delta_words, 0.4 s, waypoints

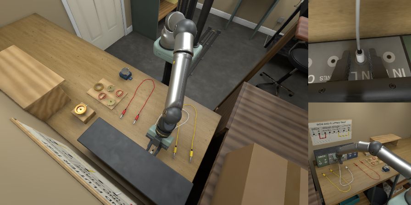R 33 683 136, -32 82 -48, 83 0 -55, 30. Base. Camera 742, 6 86 51, 100 -6 0

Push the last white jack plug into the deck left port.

R right 13 up 30 away 39 ccw 2 B500500500
